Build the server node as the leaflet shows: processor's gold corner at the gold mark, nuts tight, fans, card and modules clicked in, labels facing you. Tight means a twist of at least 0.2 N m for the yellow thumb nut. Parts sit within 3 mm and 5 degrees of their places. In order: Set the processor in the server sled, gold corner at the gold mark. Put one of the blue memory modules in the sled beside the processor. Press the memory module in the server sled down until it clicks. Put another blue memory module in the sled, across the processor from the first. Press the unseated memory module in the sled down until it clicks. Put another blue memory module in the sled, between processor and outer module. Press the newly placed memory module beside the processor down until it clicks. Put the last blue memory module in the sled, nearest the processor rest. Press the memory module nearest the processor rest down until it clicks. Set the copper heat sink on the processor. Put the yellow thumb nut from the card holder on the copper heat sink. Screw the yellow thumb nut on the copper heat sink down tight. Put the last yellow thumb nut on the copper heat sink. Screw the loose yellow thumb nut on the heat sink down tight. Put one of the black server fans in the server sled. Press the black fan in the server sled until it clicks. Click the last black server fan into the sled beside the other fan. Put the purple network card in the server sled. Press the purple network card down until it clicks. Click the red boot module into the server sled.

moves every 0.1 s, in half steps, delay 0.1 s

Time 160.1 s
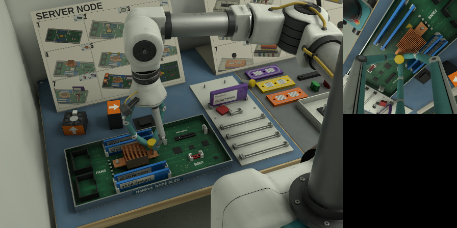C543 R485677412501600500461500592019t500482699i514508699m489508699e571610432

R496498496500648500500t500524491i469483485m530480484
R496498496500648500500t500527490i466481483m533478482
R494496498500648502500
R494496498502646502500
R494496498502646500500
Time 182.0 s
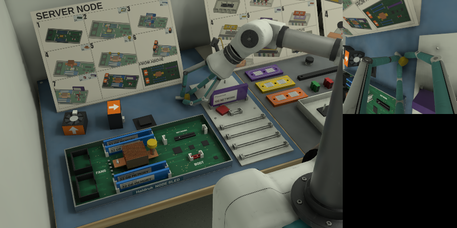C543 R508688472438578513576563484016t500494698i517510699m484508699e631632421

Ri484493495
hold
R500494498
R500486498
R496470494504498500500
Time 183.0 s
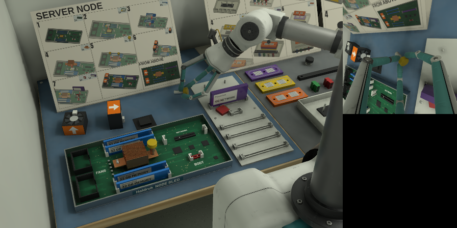C543 R506678468439578515578562495016t500495698i518510699m484509699e631628422

R448406417559446477500
R445416413561442475500
R443428411561440473500
R443440411561440471500
R443450409558440469500t500506498i484494495m516495495
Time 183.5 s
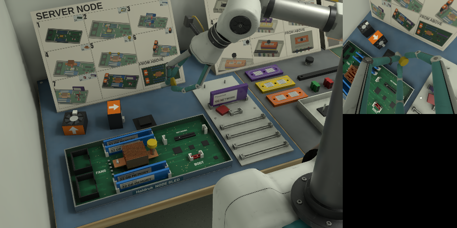C543 R496660453444579525578541547016t500495698i518510699m484509699e624615426

R443460409558440467500
R443472409558440465500
R445482409558442463500
R443492409556442461500
R443502411556442459500e390434506
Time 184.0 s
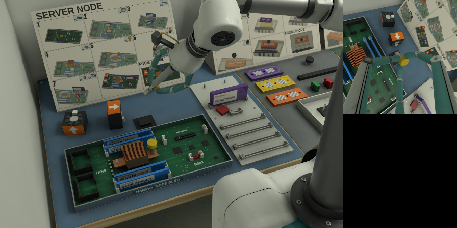C543 R485653436449579535555498584016t500495698i518510699m484509699e607603431

R443512411554442457500
R443522411552440455500
R443536409552442455500
R443550409550442453500
R445564409550442451500
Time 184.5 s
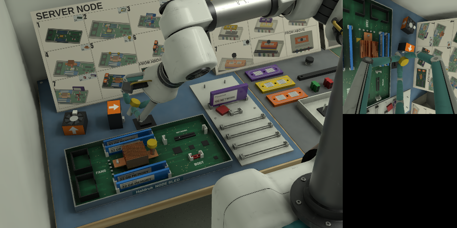C543 R474656419456578545511454588016t500495698i518510699m484509699e582590431

R445578411547444449500t500505498i483494494m517496494
R452580422542450456500
R465576442530464468500
R478556465519478481500
R491532482
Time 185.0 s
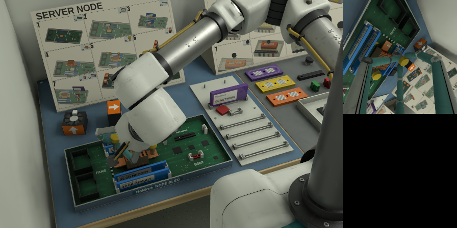C543 R464670404462575554464434566016t500495698i518510699m485509699e552586423

R498512492502496496500
R500502496
hold
hold
Rt500504499m516496495
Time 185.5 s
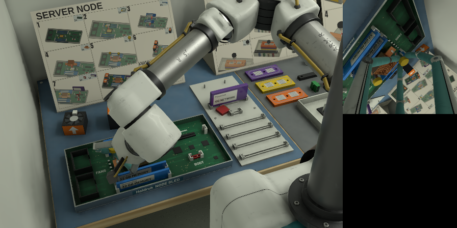C543 R463675402463575555458433562016t500495698i518510699m485509699e548587421

hold
R500500498
Ri482495494
hold
hold
R500498498500500498500
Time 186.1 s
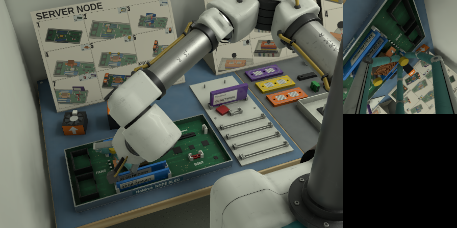C543 R463675402463575555458434562017t500494699i518510699m484509699e548587421

R500498498496500496500
R500498500494500494500
R502498500490500493500
R502500500490500493500t501504499
R500504500490500493500t501504499
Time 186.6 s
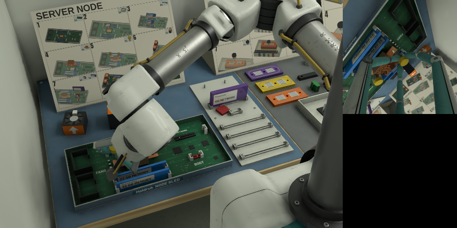C543 R464675402465578552456437564017t500494699i518510699m484509699e549588422

R500510498
R498514498t501504498
R500514498t501504498
R498512498
Rt501503499
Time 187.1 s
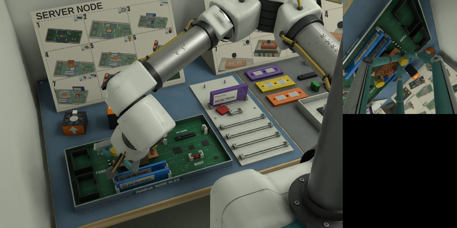C543 R464678402467581549454441567017t500494698i518510699m484509699e550589423

Rt501503499
R500500498t501504499
Rt501504499
Rt501504499
Rt501504499
Rt500502500i491498498m508498498
R498500500t500499500i499500500m500500501
R498498500i501500500m499500500
Rt500498500i501501500m499501500
R496498500t500498500i501501500m498501500
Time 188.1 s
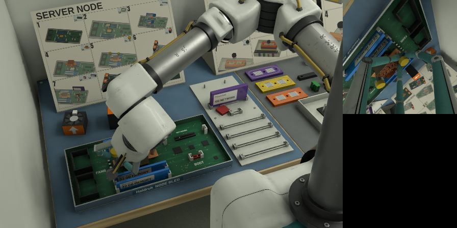C543 R464678402467581549454441567020t500493699i520511700m483509700e550590423

Rt500497500i502502500m498502500
Rt500487500i505504500m494503500
Rt500483500i504503500m496502500
Rt500488501i502501500m499501500
Rt500497501i498499500m502499500
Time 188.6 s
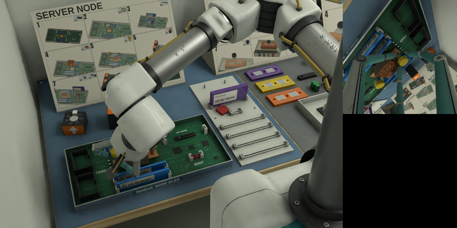C543 R464678402467581549454441567038t500477699i524515700m478512700e550590423

R500498498i497498500
R498494500490500493500t500502500i496497500
R494490504477500485500
R492488508467500478500
R490488509463500476500
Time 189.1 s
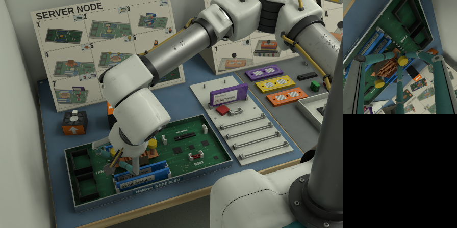C543 R464678403471585544452448570033t500477700i520511700m480512700e551590423

R490488509463500474500
R488488509463498476500
R490488509463498476500
R490490509463500476500
R490490509463500476500
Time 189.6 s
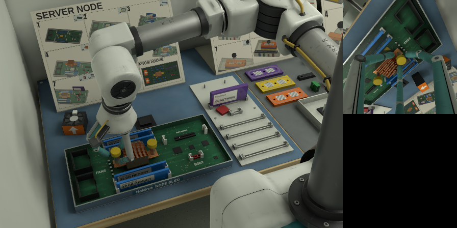C543 R464677403487597520445477580033t500477700i520511700m480512700e553595425

R490492509465498476500t500501500i499500500m501500500
R492494506475484481500t500506498i494496498m506496498
R496496502485464489500t500501500i498499500m502499500
R498496498496434496500
R500498496500406500500t500498501
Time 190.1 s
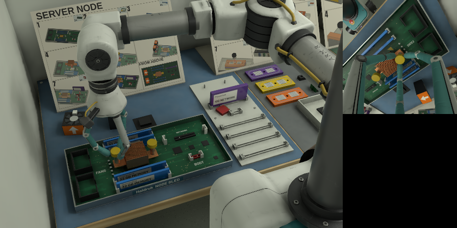C543 R463676404500600500435500576026t500480699i517510699m483510699e549601425

R498498496500388500500
R498500498500388500500t500503500i497499500m502499500
R498500498500430500500t500505500i495497500m504497500
R500502498502488500500t500505500m504497500
R500502498502554500500t500501500i500499500m501500500
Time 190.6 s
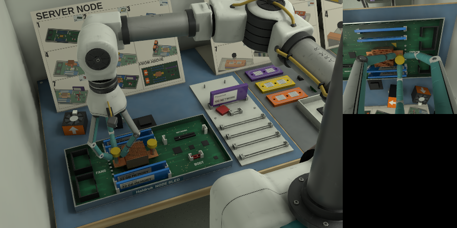C543 R463676404500600500402500522023t500482700i515509700m484509700e550603425

R500502498500602500500t500505498i493496497m507497497
R498502498500630500500t500510496i486493494m513492494e498488498
R498500498500642500500t500514495i480491493m517488493
R498498498500646500500
R500498498500648500500i481492493
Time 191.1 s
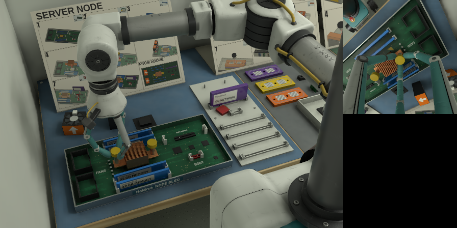C543 R463676404500600500442500581020t500484699i515507699m486509699e549601425

R500498498500648500500m516488494
R500498498500648500500i481493493
R500498498500648500500
R500498498500648500500
R500498498500648500500e496484496
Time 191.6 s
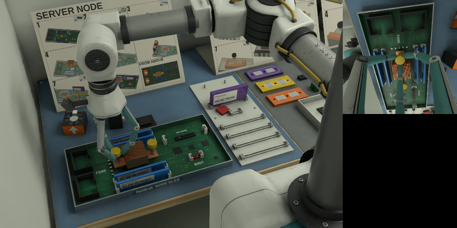C543 R463676404500600500539500592020t500484699i515508699m486509699e549599425

R500498498500648498500
R500498498500648498500
R500498496500648500500
R500498496500648500500
R500498496502648500500
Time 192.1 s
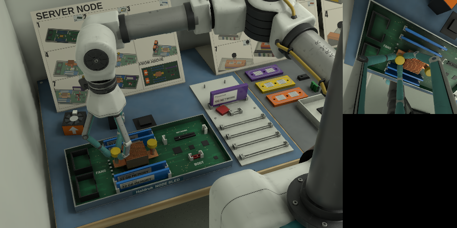C543 R463676404500600500599500515020t500484699i515508699m486509699e549596424

R500498496500648500500i480494493
R500498496500646500500e498478494
R500498496500646500500
R500498496500648500500
R500498496500648500500
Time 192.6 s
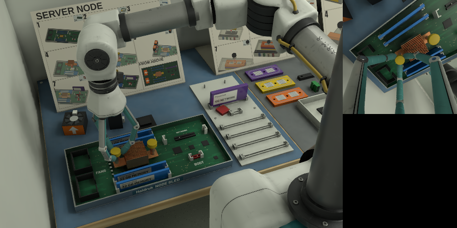C543 R463676404500600500565500424020t500484699i514508699m485508699e549592423

R500498496500648500500
R500498496500648500500
R500498496500648500500
R498498496500648500500
R498498498500648500500
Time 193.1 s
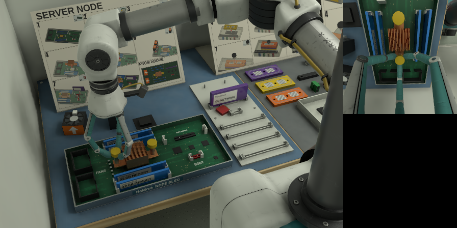C543 R463676404499600500469500405020t500484699i513509699m485508699e549587422

R498498498500648500500
R498498498500640500500e495468486
R498498498500602500500
R498496498500558500500
hold
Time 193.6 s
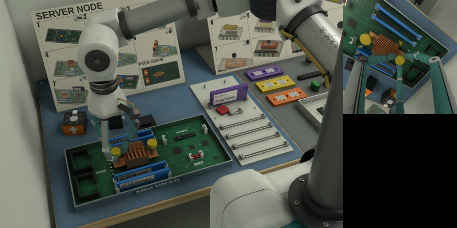C543 R463676404499600500406500466020t500484699i513509699m485508699e548581419

hold
R498498498500502500500i482492493m518490493
hold
hold
R498498498500484500500t500506498i491496497m509495497
R498498498500464500500t500501500i499500500m500499500
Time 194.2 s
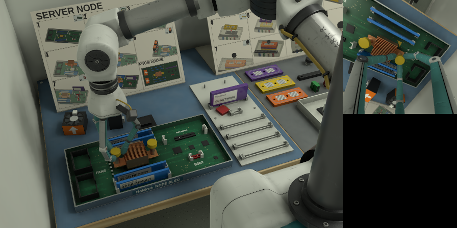C543 R463676404499600500404499471020t500484699i514509699m485509699e548580419

R500498498500428500500t500499500i501501500m499500500
R500498498500396500500t500499500i501501500m499501500
R500498498500374500500t500498500i502501500m499502500
R498498498500364500500
R498498498500362500500m499501500
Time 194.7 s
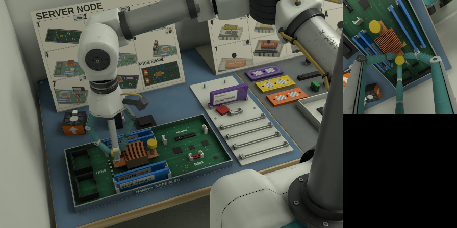C543 R463676404499600499436499423026t500481699i516511700m483509700e549584421

R500498498502360500500i501500500
R500500498502360500500i501500500
R500498496502360500500t500499500i501500500
R500498496500360500500i501500500
R498498496500360500500
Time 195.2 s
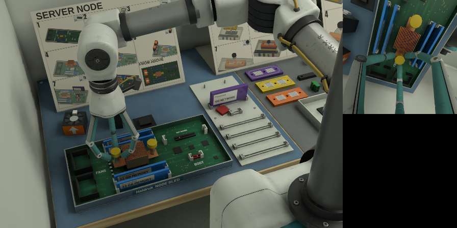C543 R463676404500600499527499404028t500480699i517511700m482510700e549590423

R498498498500358500500e498520504
R498500498500358500500
R498498498502360500500
R500498496502360500500
R500498496500360500500
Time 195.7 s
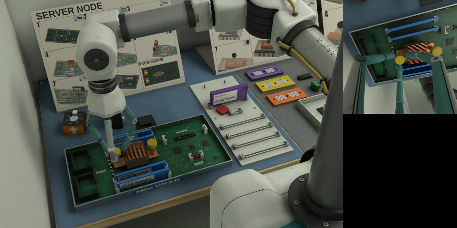C543 R463676404500600500595500468029t500480699i518511700m482510700e549594423

R500500498500360500500
R498498498500360500500
R500498498500360500500
R500498496500360500500
R500498496500360500500
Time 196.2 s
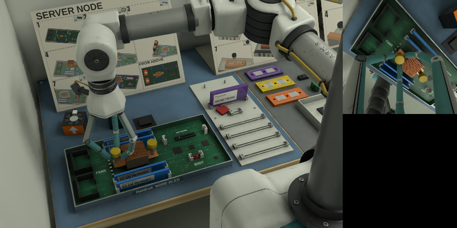C543 R463676404500600500580500560029t500480699i518511700m482510700e549597424

R500498498500358500500e500510502
R498500498500358500500
R498498498500360500500
R498498496500360500500
R500498498500360500500
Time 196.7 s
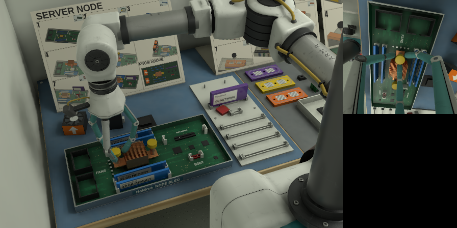C543 R463676404500600500495500600029t500480699i518511700m482510700e549600425

R500498498500360500500
R500498498500360500500
R500498496500360500500
R498500496500360500500
R498500498500368500500t500502500i497498500m503499500
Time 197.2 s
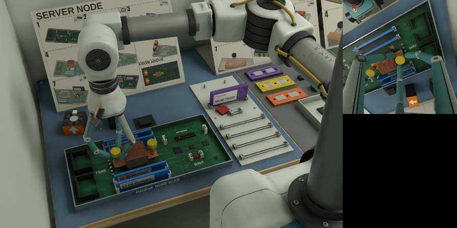C543 R463676403500600500415500552029t500480699i518511700m482510700e550602425

R498500500500418500500t500505500i496497500m505498500
R498498498500480500500i496497500
R498498498500552500500t500501500i499499500m501500500
R498498498502600500500t500504498i493496497m507496497e500488498
R498498498502630500500t500510496i486492494m513492494
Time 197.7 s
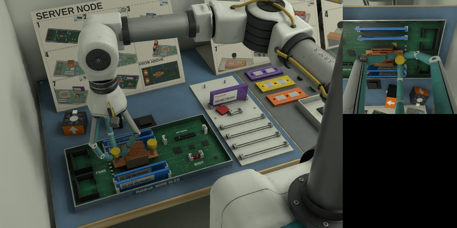C543 R463676404499600500404500526023t500482700i516508700m485510700e550604425

R500498498500642500500t500514495i481491492m517488492
R500498498500646500500m516488494
R500496498500648500500
R500496498500648500500m515488494
R500496496500648500500e500484498
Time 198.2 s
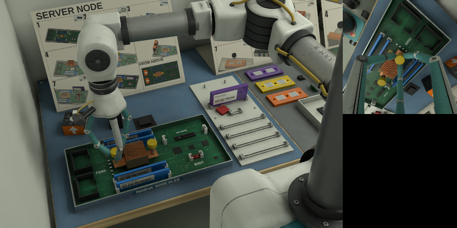C543 R463676404500600500468500595020t500483699i515508699m486509699e549601425

R500498498500648500500
R498498498500648500500
R498496496500648500500
R498496498500648500500
R498496498500648500500
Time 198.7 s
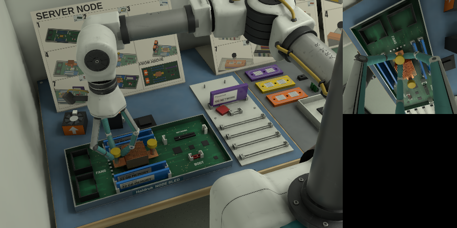C543 R463676404500600500564500577020t500483699i514508699m486509699e549598424

R498496498500648500500i482493493m515487493
R500496498500648500500
R500496498500648500500e500478496
R500496496500648500500
R498496496502648500500
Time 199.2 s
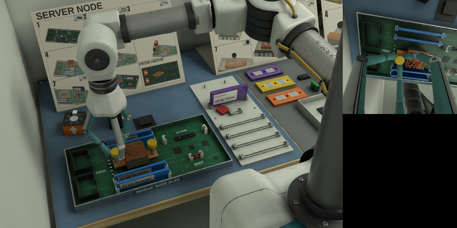C543 R463677404500600499599500486020t500483699i513509699m485508699e549596424

R498496496500648500500i484491494
R498496496500648498500
R498496498500648500500
R498496498500648500500
R498496498500648500500
